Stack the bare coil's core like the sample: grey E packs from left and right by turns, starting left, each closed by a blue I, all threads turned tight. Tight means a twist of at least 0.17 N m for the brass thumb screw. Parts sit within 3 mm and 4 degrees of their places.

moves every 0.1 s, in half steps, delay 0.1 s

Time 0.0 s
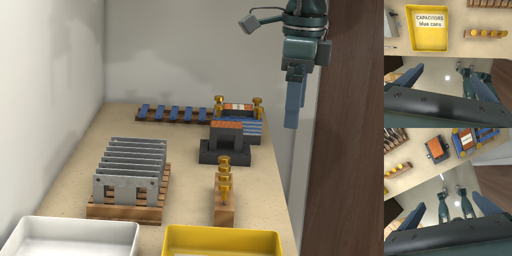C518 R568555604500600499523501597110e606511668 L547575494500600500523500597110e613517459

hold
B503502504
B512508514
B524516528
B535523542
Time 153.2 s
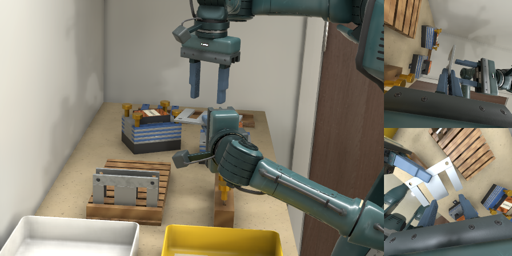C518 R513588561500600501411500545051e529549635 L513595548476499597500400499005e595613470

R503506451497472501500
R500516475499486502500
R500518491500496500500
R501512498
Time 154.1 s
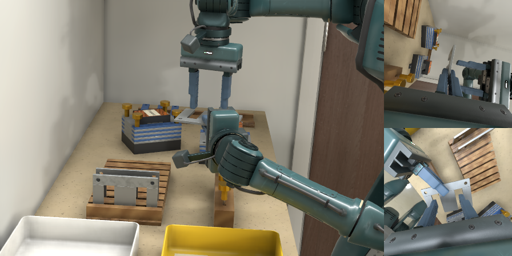C518 R513590551500600501404500528051e526548624 L513595548476499597500400499005e595613470

R500520500
R500522500
R500518500
R500510500
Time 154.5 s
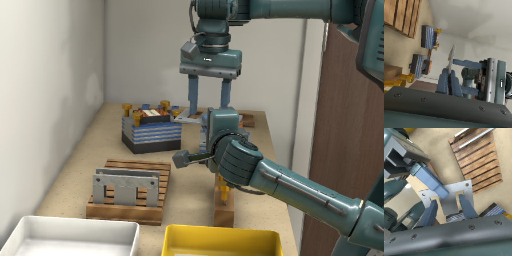C518 R513595551500600501404500528051e526551624 L513595548476499597500400499005e595613470

R500504500
hold
R500500500500500500477
hold
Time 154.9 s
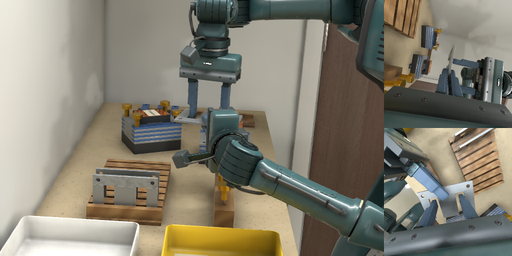C518 R513595551500600501404500528051e526551624 L513595548476499597500400499005e595613470

hold
hold
hold
hold
L500500500500500500512
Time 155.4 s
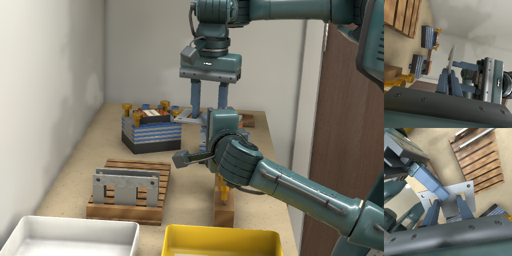C518 R513595551501600501404500527040e526551624 L513595548476499597500400499005e595613470

hold
hold
hold
R502498501 L503500495
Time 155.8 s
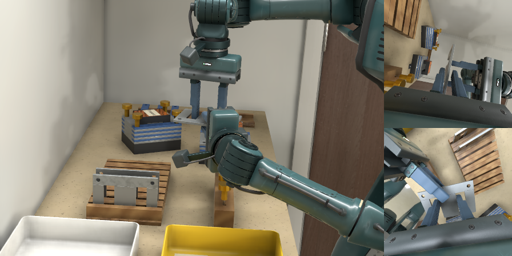C518 R513596551500600501404500528040e526551624 L513595548476499597500400499017e595613470

R503498506 L505500487
R505498516500502500500 L505502475497500501500
R506498526500506500500 L500502463490500501500
R510502540500518500500 L490504460478498502500
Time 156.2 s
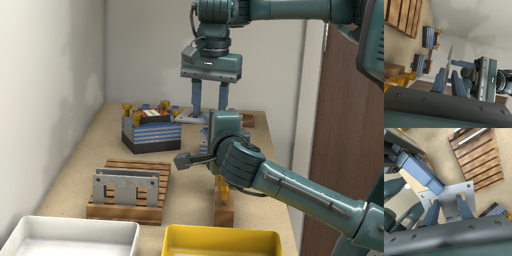C518 R514596554500600501404500529040e526551626 L514595545476501597500400501017e596613469

R512506555500534500500 L475506463465496505500
R513510570500552500500 L460508473449494508500
R513512579500568500500 L445508483438492508500
R513514583500582500500 L436510487430490511500
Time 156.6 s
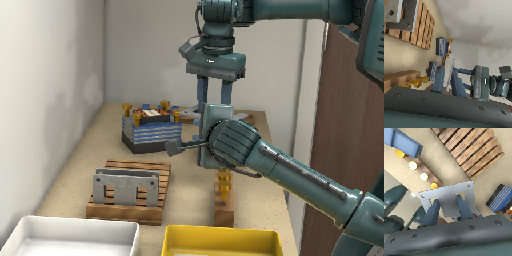C518 R516598566500600501417500556040e530553637 L507597538472529592504405531017e590606459

R513516583501590498500 L434516486430490511500
R512518585501594498500e552500575 L435522484428490510500
R512518585500596500500e557494574 L438530483427490511500
R514518586500594500500 L441534483427490511500
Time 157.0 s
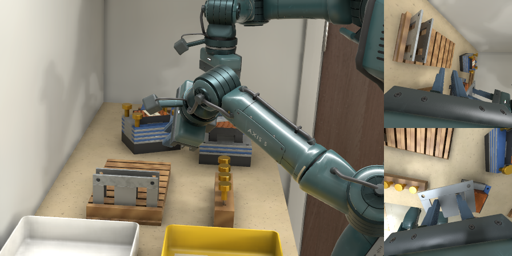C518 R519601584501600500470500595040e540554653 L493601535462568563507434575017e572593457

R514518586500594500500 L445536480430490511500
R511516587502596501500 L445532480432492510500
R512516585500594500500 L453528482440492509500
R514518586500594500500 L464520487452494507500
